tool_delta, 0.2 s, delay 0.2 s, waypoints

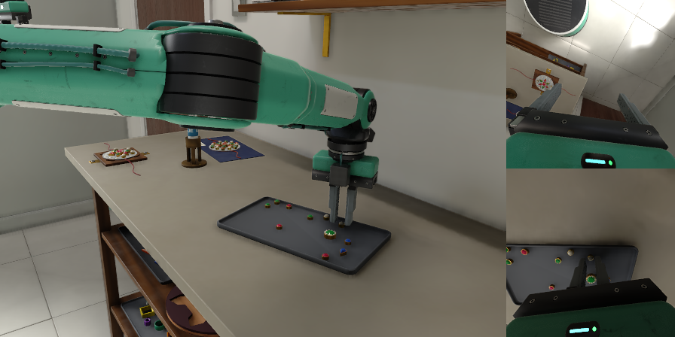R 168 347 745, 0 100 0, 90 0 -44, 17. L -663 63 1259, 0 100 0, -74 0 67, 110. Base. Camera 1174, 0 32 95, 100 0 0

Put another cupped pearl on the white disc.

R501500509500500500492 L500500499500500500500 B500500500
